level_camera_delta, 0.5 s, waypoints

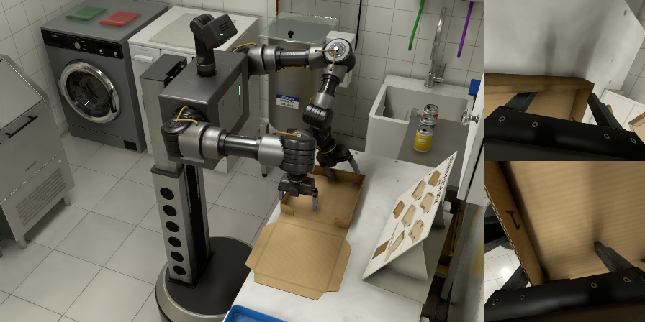R 161 1279 1381, 8 100 0, 93 -7 -37, 110. L 341 1247 1504, 50 86 -13, 79 -51 -34, 94. Base. Camera 1290, -2 61 79, 100 3 0

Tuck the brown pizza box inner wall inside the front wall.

R496517494501504510500 L511504512507491500501 B500500500
